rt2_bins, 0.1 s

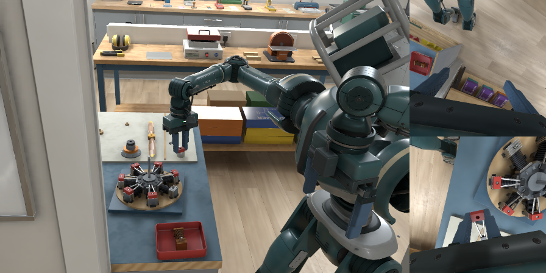R 368 -371 109, -1 3 -100, 95 32 0, 25. L 307 281 352, 0 0 -100, 0 100 0, 110. Base. Camera 697 673 743, -33 -82 -47, -94 34 6

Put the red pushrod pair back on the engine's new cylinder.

0 136 146 129 127 127 144 255 128 128 128 128 128 128 0 128 128 128
